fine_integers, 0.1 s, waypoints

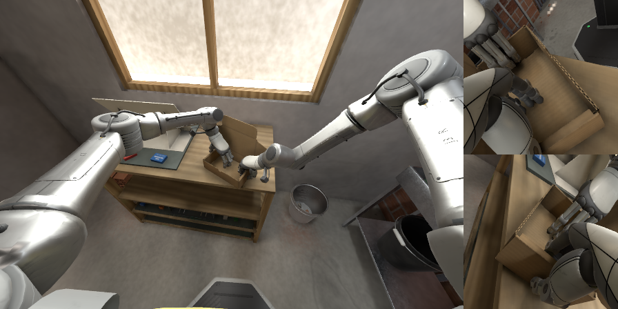R 580 -47 808, 7 -5 -100, 54 84 0, 4, tips 19 49 131, 25 69 134, 7 70 134, -11 70 130. L 684 107 808, 10 14 -99, 57 81 17, 92, tips 10 2 134, 25 -104 136, 7 -108 134, -11 -102 132. Base. Head 3 45. Camera 137 4 1395, 71 4 -71, 6 -100 0
57996,-4679,80825,8644,29342,-401,426,1854,4877,13088,2481,6889,13399,657,6956,13375,-1093,6970,13023,68392,10723,80777,9261,29304,2499,9179,996,216,13386,2466,-10353,13564,655,-10813,13417,-1122,-10189,13156,0,0,0,580,7807

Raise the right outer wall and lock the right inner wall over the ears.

58006,-4691,81119,8682,29446,-320,0,1936,7170,11896,2278,5539,12992,652,6371,13249,-1094,6718,12964,68327,10857,80183,9251,29250,2845,9194,977,123,13400,2465,-10348,13564,638,-10951,13522,-1124,-10168,13158,36,17,-1,522,7815
